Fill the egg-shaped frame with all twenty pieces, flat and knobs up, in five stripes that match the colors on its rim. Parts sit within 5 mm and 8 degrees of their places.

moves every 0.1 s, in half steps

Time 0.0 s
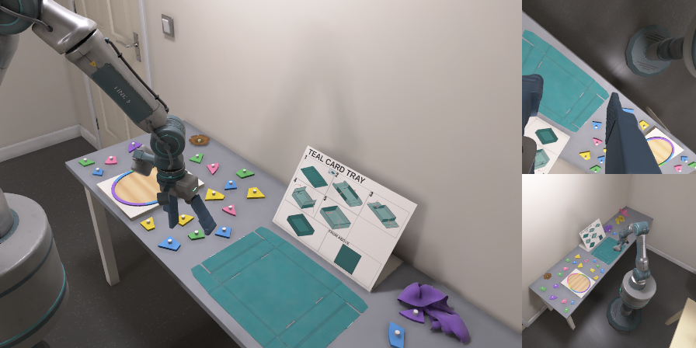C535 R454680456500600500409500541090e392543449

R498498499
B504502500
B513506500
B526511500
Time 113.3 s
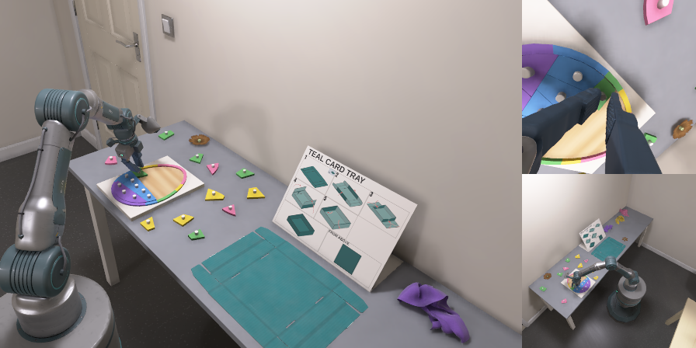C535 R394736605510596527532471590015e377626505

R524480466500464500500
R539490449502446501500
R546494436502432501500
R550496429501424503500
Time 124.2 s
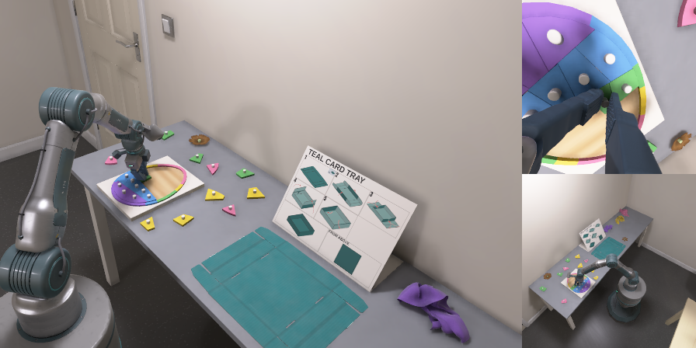C535 R399743597504595529514470594014e382624502

hold
hold
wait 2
R501484498
R500472500
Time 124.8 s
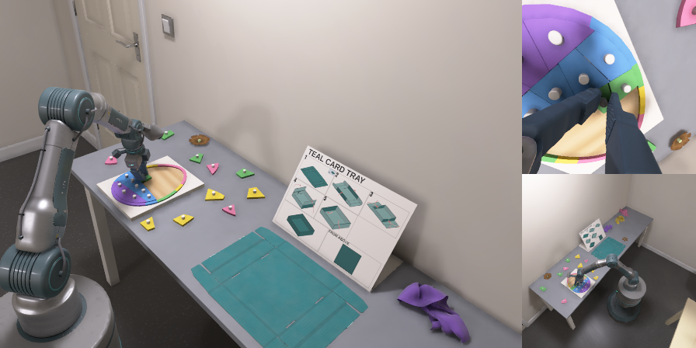C535 R399741597504595530514470594014e382624502

R501464503
R502466508500500500503
R507472527
R511480553501502498500
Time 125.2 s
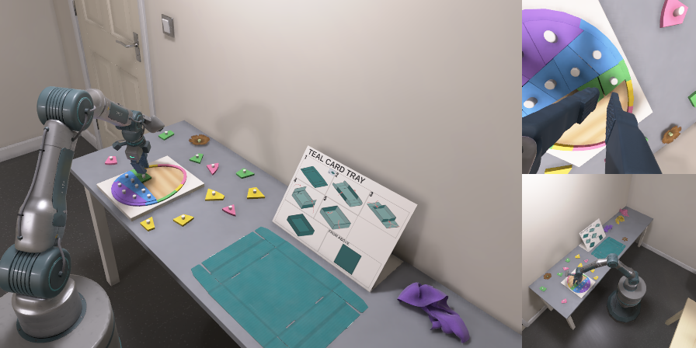C535 R400735602504595530514470594017e382623501

R518490589
R522496614503502499500
R525500625503504499500
R526498623504504500500
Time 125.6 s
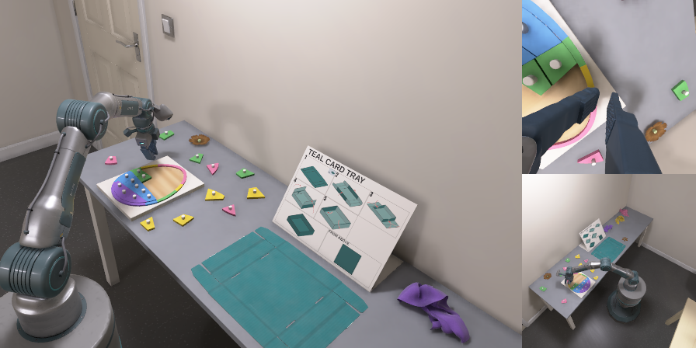C535 R405734626506595529516470594017e384639516

R522498610
R520498590504502500500
R513496558505502499500
R506496529
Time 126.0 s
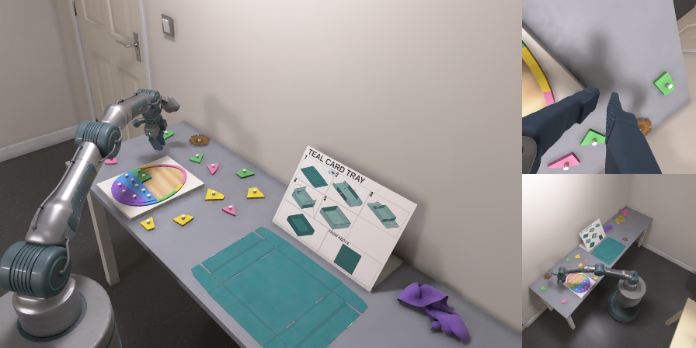C535 R409734643506595531517469593017e387663529

hold
R500498500
hold
hold
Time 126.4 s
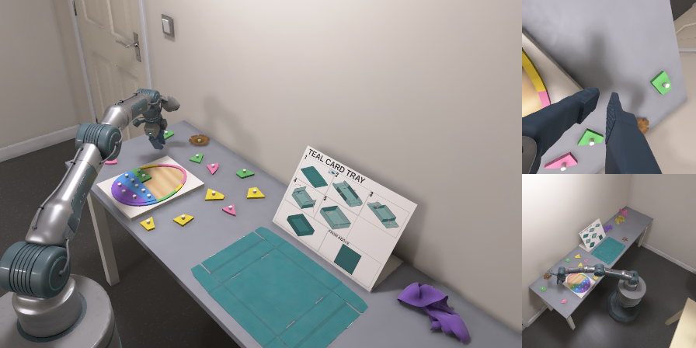C535 R409734644506595532517468593017e387665530

hold
B505503500
B516509500
B529515500
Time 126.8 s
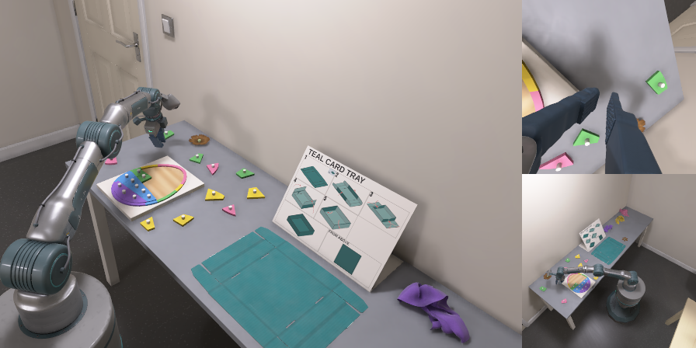C535 R409734649506594532517467593017e387665533

B540521500
B548525500
R499496497 B552527500
B552527500
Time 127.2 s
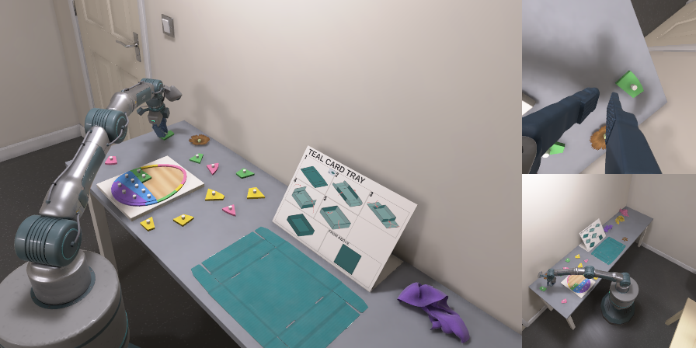C535 R407735673506595532517468593017e386665555

B548525500
B541522501
B532516501
B519510500
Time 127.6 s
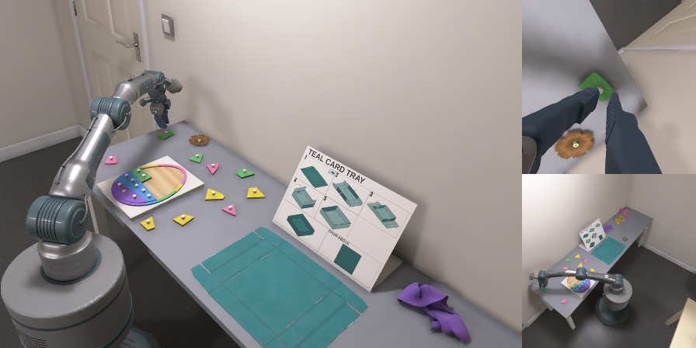C535 R406735691506595532517468593017e384664575

hold
hold
hold
hold
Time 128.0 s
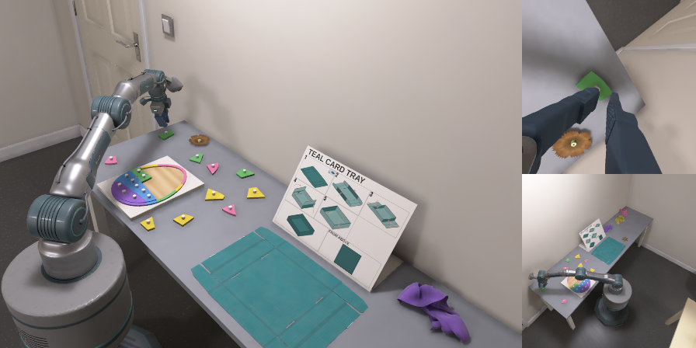C535 R406734691506595532517468593017e384664577

hold
hold
hold
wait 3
R503506495
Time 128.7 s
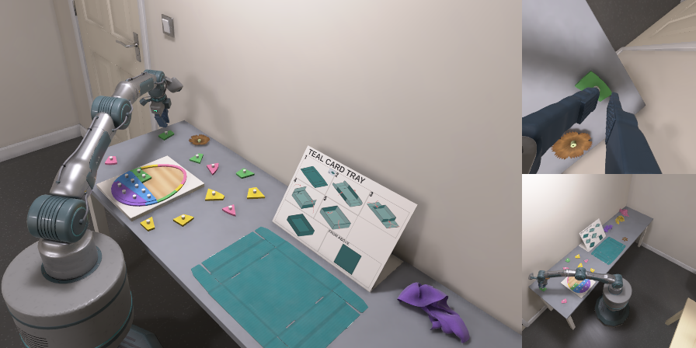C535 R406734691506595532517468593017e384665577

R503516495
R503526495
R501532494
R501534494
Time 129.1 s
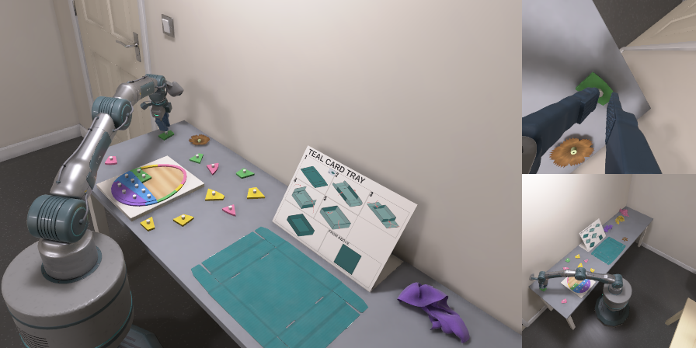C535 R406740691506595532517468593017e384665577

R500532496
R501526498
R499518497
R500508496
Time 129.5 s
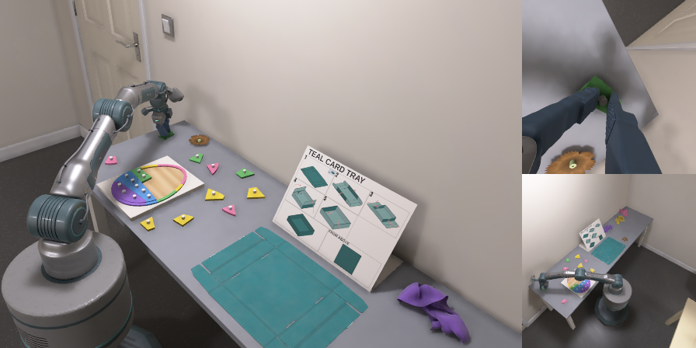C535 R406746691506595532517468593017e385667578

R500502496
hold
hold
R501496498500500500490
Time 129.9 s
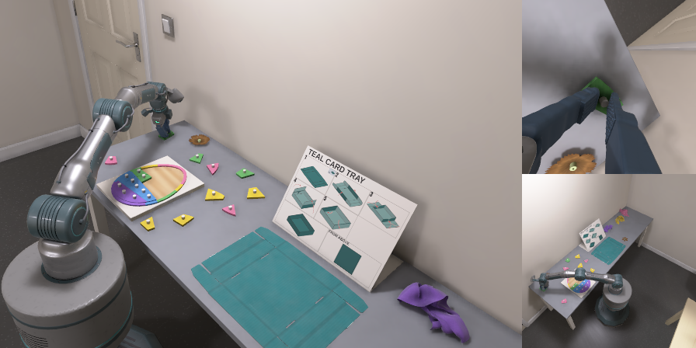C535 R406747691506595532517468593017e385667578

hold
hold
hold
hold
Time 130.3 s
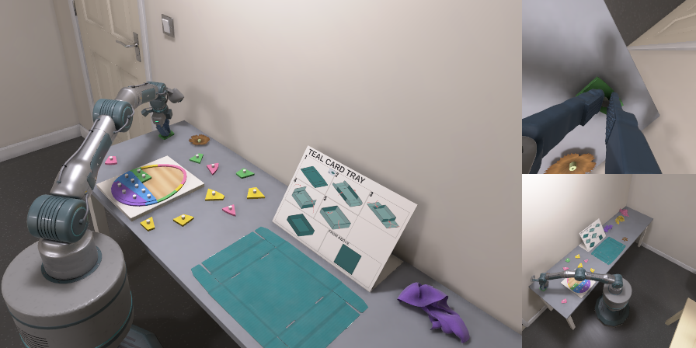C535 R406747691506595532517468593010e385668578

R500496496500500500496
hold
hold
R500482496
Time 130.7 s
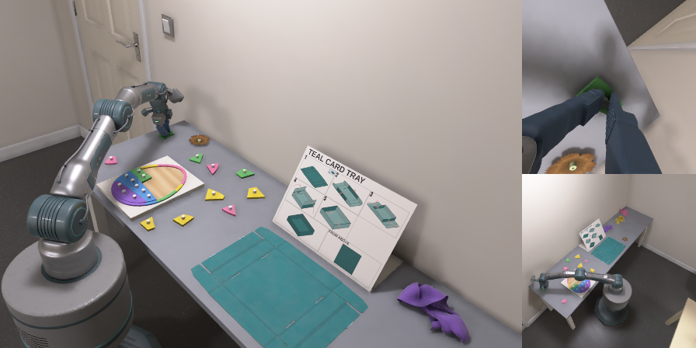C535 R406747691506595531517468593010e385668578

R500466496
R500454496
R502452489500494500500
R504454472500480500500
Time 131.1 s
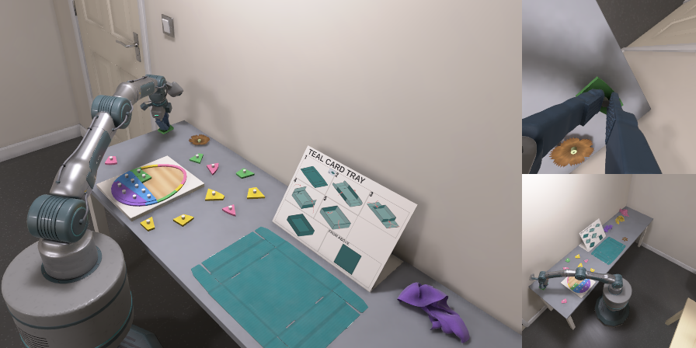C535 R406738690505595532513468594010e385664577

R506460450499464502500
R507472423499444502500
R507486400499424502500
R510494383499414502500
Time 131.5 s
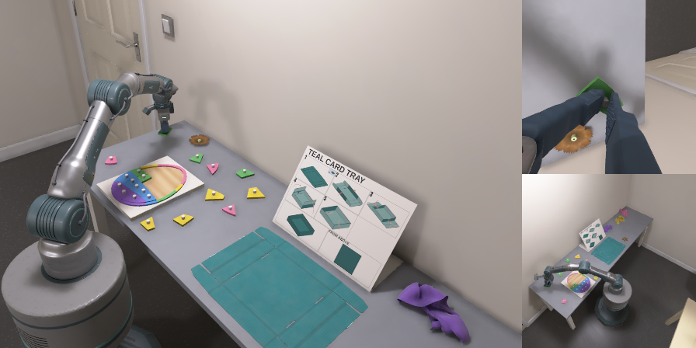C535 R408734672491595531470468590010e388645566

R511496377496408502500
R512498375496406502500
R513498374496406502500
R513498374497406501500
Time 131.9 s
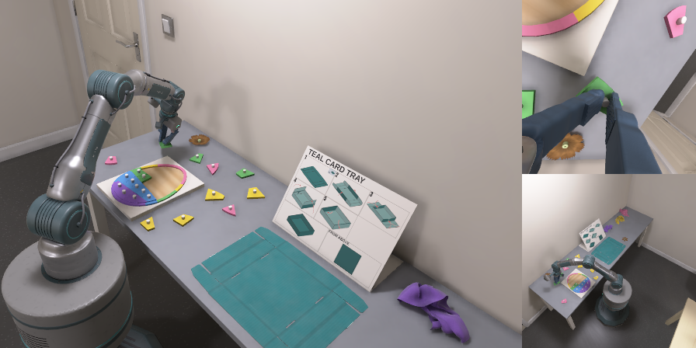C535 R410734646474595518419468550010e394633555

R514496372496404500500
R515498370496404500500
R517498371496406500500
R518500372498406499500
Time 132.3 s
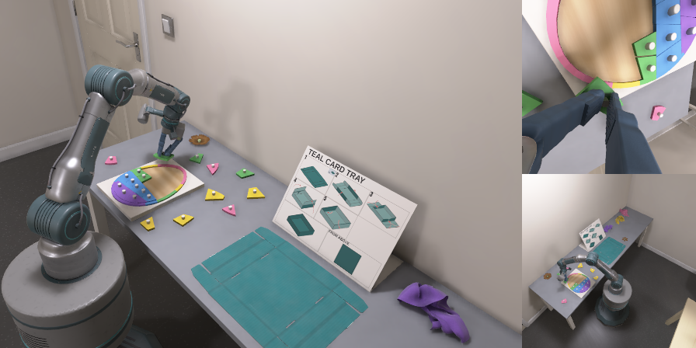C535 R413734618470595497406470485010e396626546

R521500371498406499500
R523502372497406498500
R523504375497406498500
R522504377497406498500
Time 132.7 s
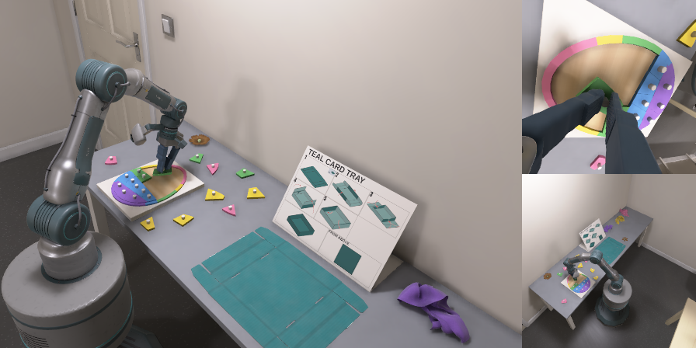C535 R417735591480596479438471428010e395619537

R524502382497412498500
R520502401498426499500
R516502424499442497500
R511500453499462497500
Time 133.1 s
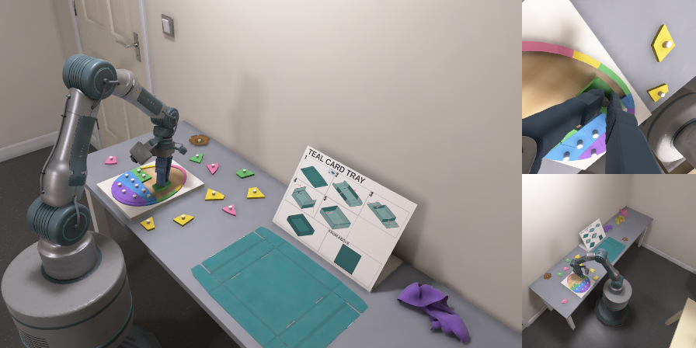C535 R421736572493596473480472406010e391612527

R506498478498480499500
hold
R501498498
hold
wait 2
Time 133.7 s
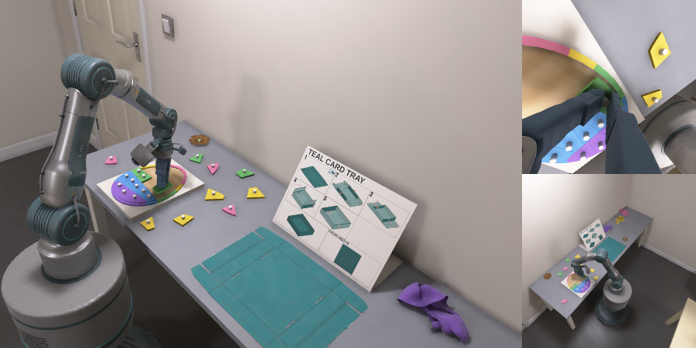C535 R421736571495596471485471405010e390612526

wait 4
R498498499
hold
hold
R498498499
hold
R498500499
R498506499498500499500
R498514499497500498500
R500516500
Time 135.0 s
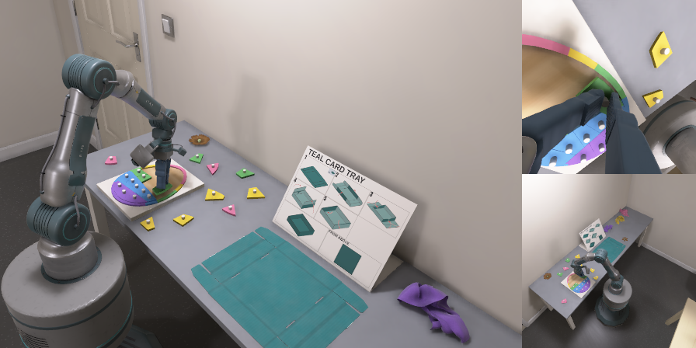C535 R421738571495595470485470406010e390613528

R500516500
R498516499500500500500
R499514497
R500508493
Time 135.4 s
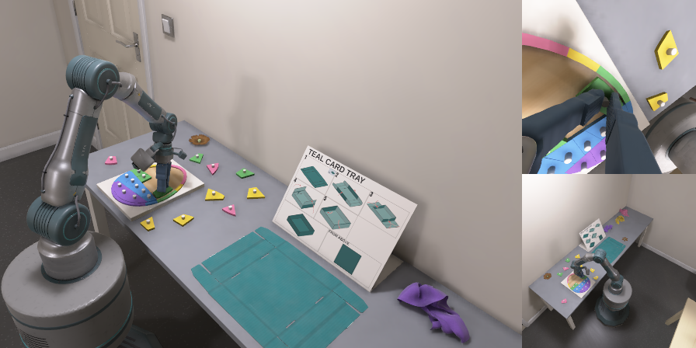C535 R421741571495595469485469406010e392614530

R498502487
R497500489
R499500495
R499500497
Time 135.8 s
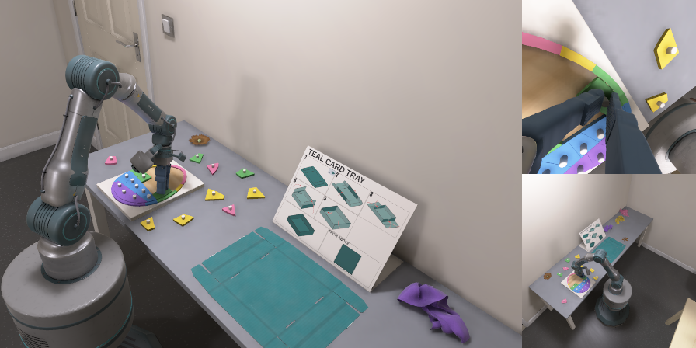C535 R421742569495595470485469406010e392614530

hold
hold
R499498497500500500510
R499498497500500500504
